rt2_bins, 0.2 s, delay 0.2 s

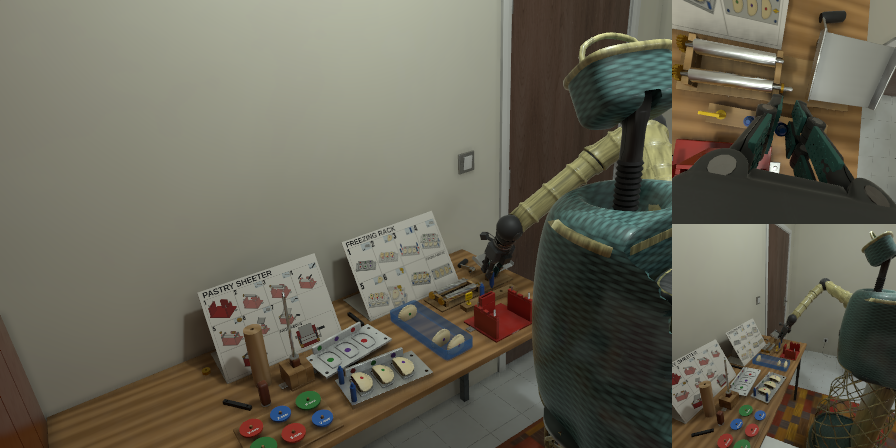R 714 -303 116, 45 -6 -89, -12 -99 1, 16. Base. Camera -507 886 1046, 83 -41 -39, -48 -87 -11

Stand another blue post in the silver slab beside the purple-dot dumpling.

0 125 156 148 128 128 136 255 128 128 128
